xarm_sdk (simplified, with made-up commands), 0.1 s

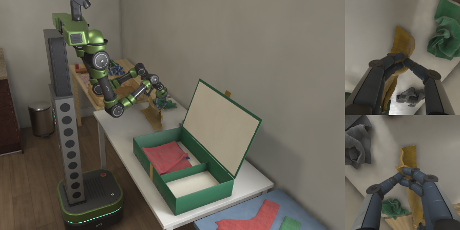R 556 -144 176, 0 0 -100, -98 21 0, 0, tips 0 -7 145, 12 8 147, -12 -1 140. L 554 108 175, 0 0 -100, 98 20 0, 0, tips 0 10 144, 12 -5 147, -12 -4 147. Base. Camera -331 -1954 1185, 42 77 -47, 89 -46 5
right.set_servo_cartesian([555.6, -143.9, 176.1, -180.0, -0.1, -102.2])
right.set_gripper_position(0)
right.move_thumb(0.0, -6.5, 144.6)
right.move_index(11.5, 8.1, 146.9)
right.move_middle(-11.5, -0.6, 140.5)
left.set_servo_cartesian([554.4, 107.9, 175.1, -179.9, -0.1, 101.6])
left.set_gripper_position(0)
left.move_thumb(0.0, 9.7, 144.3)
left.move_index(11.5, -4.6, 146.6)
left.move_middle(-11.5, -3.8, 146.5)
base.move(0.0, 0.0, 0.0)

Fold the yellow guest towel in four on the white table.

right.set_servo_cartesian([571.2, -144.8, 163.0, -179.5, 0.0, -101.4])
right.move_thumb(0.0, 21.1, 126.4)
right.move_index(11.5, -18.5, 133.7)
right.move_middle(-11.5, -6.4, 137.5)
left.set_servo_cartesian([569.6, 108.1, 161.9, -179.9, -0.1, 101.2])
left.move_thumb(0.0, -18.7, 127.2)
left.move_index(11.5, 19.7, 133.3)
left.move_middle(-11.5, 19.6, 133.0)
